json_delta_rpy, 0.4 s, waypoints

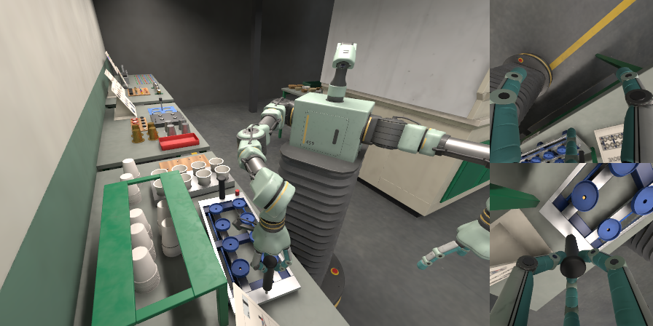R 604 52 174, -3 2 -100, -95 30 4, 22, tips 0 -17 145, 17 10 146, -17 10 146. L 386 457 219, 0 0 -100, 62 78 0, 142, tips 0 82 147, 71 -41 147, -71 -41 147. Base. Camera 973 206 708, -73 -48 -49, -56 83 2

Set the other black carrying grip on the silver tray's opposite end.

{"right": {"position": {"x": 0.1, "y": -0.3, "z": -26.7}, "rotation": {"roll": 0.3, "pitch": 0.7, "yaw": 0.0}, "grip": 0.05, "thumb": {"thumb_x": 0.0, "thumb_y": 9.8, "thumb_z": -4.2}, "index": {"index_x": -18.4, "index_y": -8.0, "index_z": -10.0}, "middle": {"middle_x": 19.2, "middle_y": -7.6, "middle_z": -10.4}}, "left": {"position": {"x": -0.2, "y": 0.2, "z": 0.0}, "rotation": {"roll": 0.1, "pitch": 0.0, "yaw": 0.0}, "middle": {"middle_x": -0.1, "middle_y": 0.0, "middle_z": 0.0}}}
